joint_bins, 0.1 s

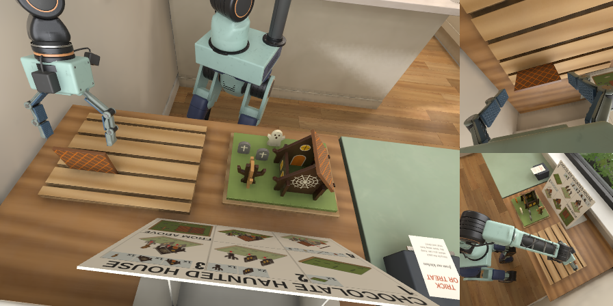R joints 22 28 9 97 13 38 -45, 612 -97 101, 34 13 -93, -35 94 0, 138. Torso joints 328. Camera 772 340 545, -54 -21 -81, -45 89 7

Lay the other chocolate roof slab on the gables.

127 133 128 128 128 123 127 255 128
